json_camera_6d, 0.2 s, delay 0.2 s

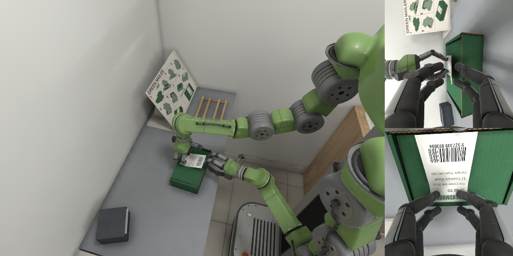R -45 138 1107, -4 62 78, -35 73 -60, 30, tips 18 -24 146, 18 22 146, -18 25 147, -18 -24 147. L 82 158 1058, -78 -20 59, 29 72 63, 20, tips 18 18 147, 18 -18 147, -18 -18 147, -18 18 146. Base. Camera 1016, -1 -64 -77
{"right": {"position": [-0.045, 0.138, 1.107], "rotation": [0.938, 0.291, -0.189, -0.345, 0.725, -0.596], "gripper": 0.030, "thumb": [0.018, -0.024, 0.146], "index": [0.018, 0.022, 0.146], "middle": [-0.018, 0.025, 0.147], "ring": [-0.018, -0.024, 0.147]}, "left": {"position": [0.082, 0.158, 1.058], "rotation": [0.552, -0.660, 0.510, 0.287, 0.724, 0.627], "gripper": 0.020, "thumb": [0.018, 0.018, 0.147], "index": [0.018, -0.018, 0.147], "middle": [-0.018, -0.018, 0.147], "ring": [-0.018, 0.018, 0.146]}, "base": [0.000, 0.000, 0.000]}

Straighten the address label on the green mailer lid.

{"right": {"position": [-0.042, 0.151, 1.121], "rotation": [0.938, 0.292, -0.185, -0.343, 0.719, -0.605], "gripper": 0.058, "thumb": [0.017, -0.032, 0.149], "index": [0.018, 0.042, 0.150], "middle": [-0.018, 0.024, 0.147], "ring": [-0.018, -0.024, 0.147]}, "left": {"position": [0.079, 0.159, 1.060], "rotation": [0.551, -0.661, 0.510, 0.289, 0.724, 0.626], "gripper": 0.020, "thumb": [0.018, 0.018, 0.147], "index": [0.018, -0.018, 0.147], "middle": [-0.018, -0.018, 0.147], "ring": [-0.018, 0.018, 0.146]}, "base": [0.000, 0.000, 0.000]}
